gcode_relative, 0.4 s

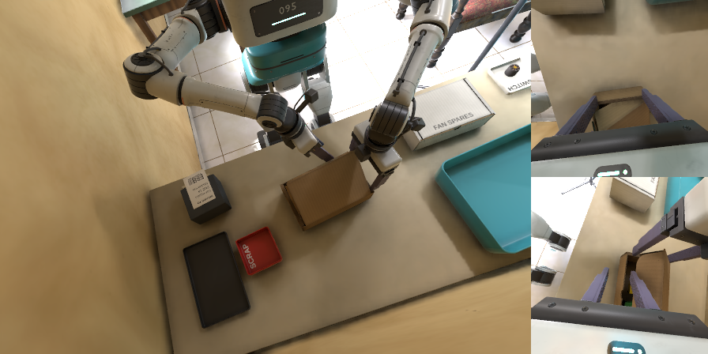R 491 -14 102, 12 45 -89, 96 16 21, 50. L 576 76 82, 1 -4 -100, 99 16 0, 104. Base. Camera 827 -153 846, -39 -6 -92, 26 95 -17

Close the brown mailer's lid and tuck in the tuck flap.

T1 G91 G1 X13.7 Y1.7 Z-0.6 A0.0 B0.0 C0.0 S50.4
T2 G91 G1 X0.0 Y0.0 Z0.0 A0.0 B0.0 C0.0 S103.6
